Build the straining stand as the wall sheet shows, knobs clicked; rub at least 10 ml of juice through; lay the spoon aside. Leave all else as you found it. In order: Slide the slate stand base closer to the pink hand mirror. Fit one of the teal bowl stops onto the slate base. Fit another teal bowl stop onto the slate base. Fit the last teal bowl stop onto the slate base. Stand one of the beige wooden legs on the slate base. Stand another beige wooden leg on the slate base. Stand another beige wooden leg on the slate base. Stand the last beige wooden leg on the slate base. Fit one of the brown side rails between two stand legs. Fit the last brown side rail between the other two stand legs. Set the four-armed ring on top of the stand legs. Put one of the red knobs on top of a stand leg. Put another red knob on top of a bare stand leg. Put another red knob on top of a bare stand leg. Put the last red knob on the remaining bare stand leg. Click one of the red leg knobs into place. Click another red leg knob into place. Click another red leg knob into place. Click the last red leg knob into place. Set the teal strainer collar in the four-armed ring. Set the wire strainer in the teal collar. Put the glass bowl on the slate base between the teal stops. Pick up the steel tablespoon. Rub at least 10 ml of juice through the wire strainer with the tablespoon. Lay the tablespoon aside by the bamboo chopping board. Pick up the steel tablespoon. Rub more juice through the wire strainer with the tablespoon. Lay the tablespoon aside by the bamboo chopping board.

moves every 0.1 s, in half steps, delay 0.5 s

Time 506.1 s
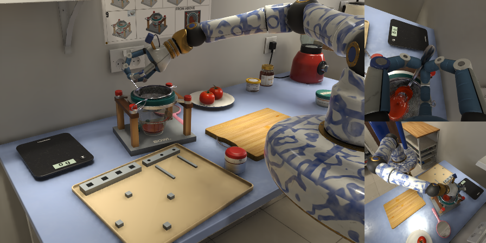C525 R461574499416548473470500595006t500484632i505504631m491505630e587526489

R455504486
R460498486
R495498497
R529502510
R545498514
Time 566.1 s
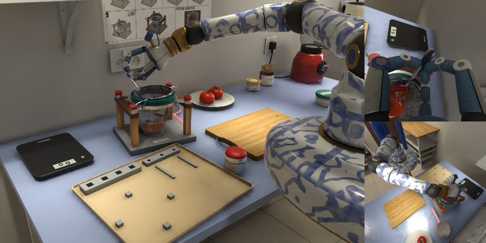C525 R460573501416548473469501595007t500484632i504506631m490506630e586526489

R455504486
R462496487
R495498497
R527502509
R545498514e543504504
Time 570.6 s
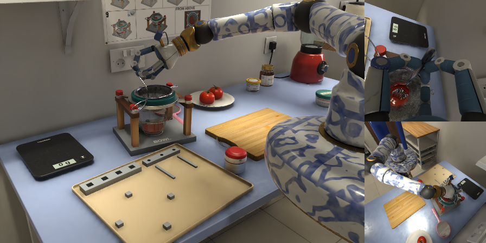C525 R467573503416547473470500595006t500484632i504505631m490506630e592525489

R538494513
R505498503
R477508493
R475508492
Re496510500
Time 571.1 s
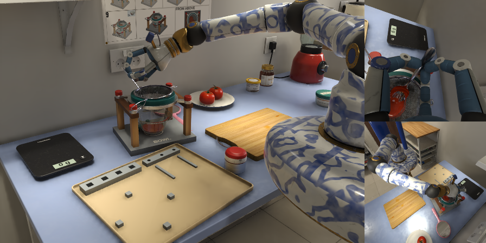C525 R463574502416548473470500595006t500484632i504505631m490506630e589526489

hold
hold
hold
R502476501
R501452503
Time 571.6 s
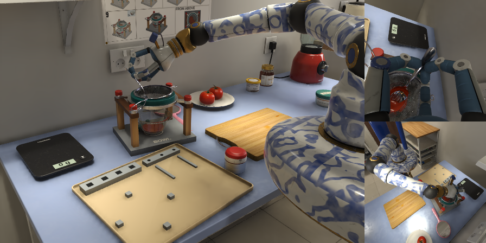C525 R464575502416548473470501595006t500484632i503505631m490506630e590526489

R501440503
R503438504
R504442502
R502452501
R502472501
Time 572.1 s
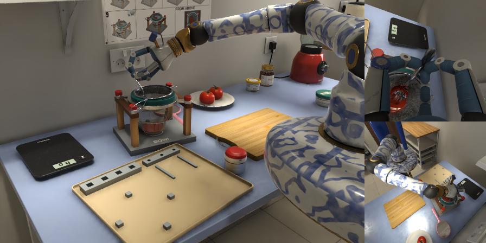C525 R464573502416548473470500595006t500484632i503505631m490506630e590525489

R500490500
R500498500
hold
R503496499503498499500
R512480486511486496500
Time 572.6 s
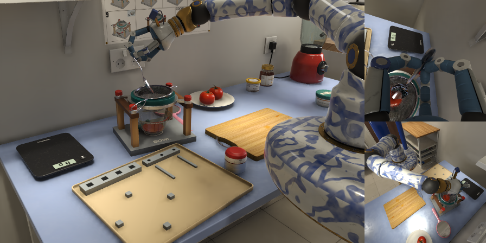C525 R465557503416548473470500595006t500484632i503505631m490506630e591516487

R525464472519474494500
R545468469527462491500
R563482473531454491500
R579506482532450489500e520488497
R592526486533450488500e527494500
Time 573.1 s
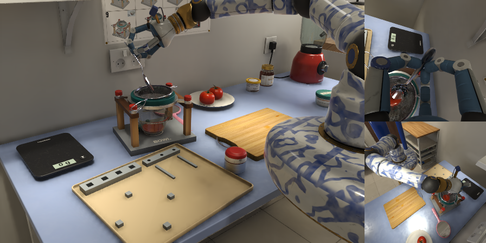C525 R465556503417548473469500595006t500484632i503505631m490506630e591515487

R597532486534448486500e531490496
R598534489536448487500
R599536490535448489500
R601538491533450488500
R602542493534450486500
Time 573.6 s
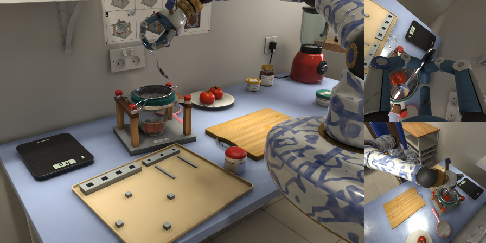C525 R479551496433562460438481576006t500484632i503505631m490506630e594508485

R602548498531452487500e544486489
R601554504526460488500e550496489
R599558512522468491500e555502490
R597560517520472492500e553506489
R595562521518474491500e551508488
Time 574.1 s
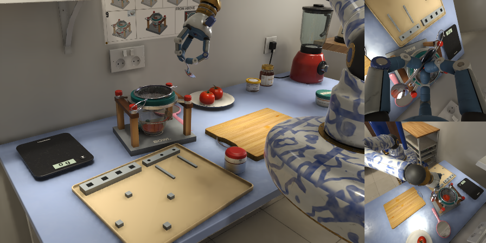C525 R507561493460582459409471530006t500484632i503505631m489506630e605503483

R592562522517474493500e549510487
R592562522517474493500e550510485
R595562521517476493500e549510482
R595562521519476494500e550512481
R593562520519476494500
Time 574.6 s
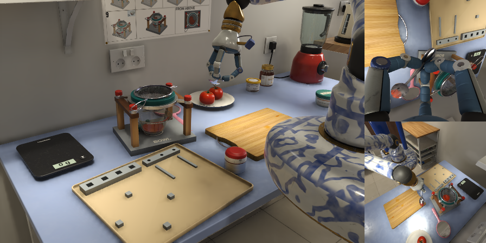C525 R535577495481593470403477490006t500484632i503505631m489506630e620502480

R592562522517476493500
R590560521517476493500
R587558519517478493500e543516477
R571548516516480495500
R552538513513484496500
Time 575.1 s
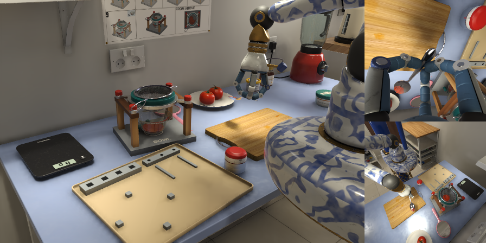C525 R562594501492598482408486464006t500485632i504505632m490506630e634506475

R532532507508490497500
R518530505
R510530503
R504532500e501524507
R500532500
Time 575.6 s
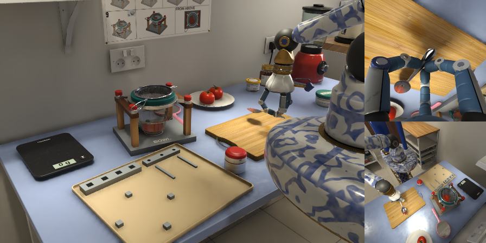C525 R586611506499600496418497443006t500485632i504505632m490506630e646510469

R500530500
R500520500
hold
hold
Rt500503499i499496498m500499501
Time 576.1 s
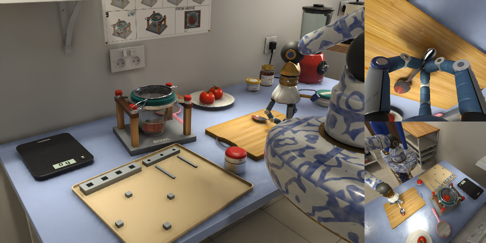C525 R591620507501600499420500440006t500485632i504505632m490506630e648514469

Rt500497499i507501500m495502502
Rt500492500i516506501m489506503
Rt500490501i518508501m488507503
Rm491505502
hold
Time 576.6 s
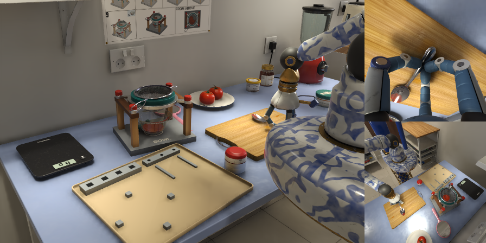C525 R591624507501600500420500440006t500484632i504505632m490506629e647517470

Rt500499500
Ri501500500
hold
hold
hold
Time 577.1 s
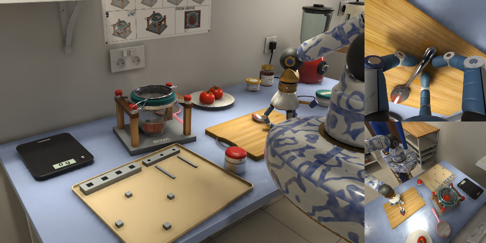C525 R591624507501600500420500440032t500475633i520512633m479512632e647517470

hold
R500486500
R500460500
R500436500e506462483
R501420498e507456477
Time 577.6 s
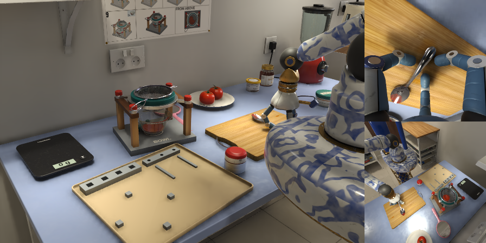C525 R591624508501600500420500440036t500474633i522513633m478513632e647517470

R500422500e505456478
R500436500e502466483
R500460500
R500484500
hold
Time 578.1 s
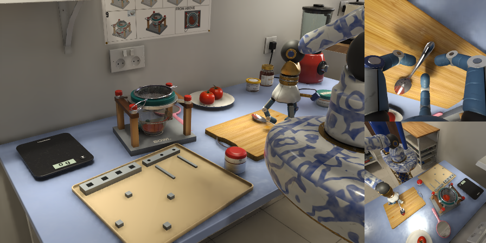C525 R591616508501600500420500440036t500474633i522513633m477513632e648512468

hold
hold
hold
hold
hold
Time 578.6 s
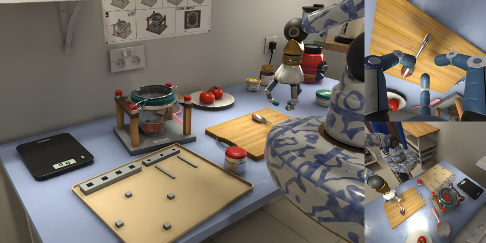C525 R591602508501600500420500440036t500474633i522513633m477513632e649504464

hold
hold
hold
hold
hold
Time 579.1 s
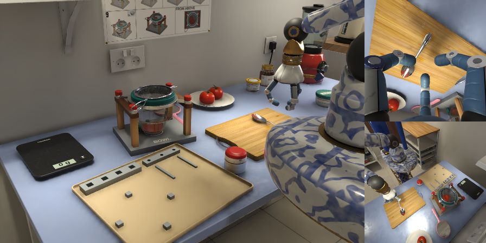C525 R591602508501600500420500440036t500474633i522513633m477513632e649504464

hold
hold
hold
hold
hold
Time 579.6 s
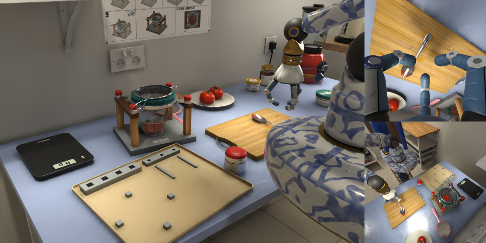C525 R591602508501600500420500440036t500474633i522513633m477513632e649504464

hold
hold
hold
hold
hold
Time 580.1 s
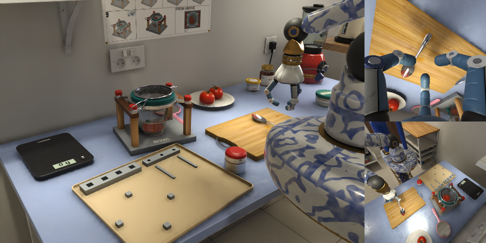C525 R591602508501600500420500440036t500474633i522513633m477513632e649504464

done
